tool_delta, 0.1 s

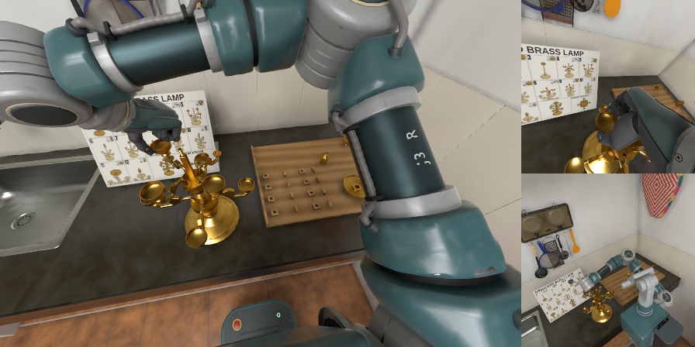R -228 258 306, -23 96 14, 50 0 87, 24, tips 15 19 124, 15 71 125, 6 45 63, -10 42 56, -22 42 51. Base. Head -10 50. Camera 543, 0 77 64, 100 0 0

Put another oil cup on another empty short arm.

R499500502500500500485t501517496i502482496m500500500r500500500l501500500 B500500500
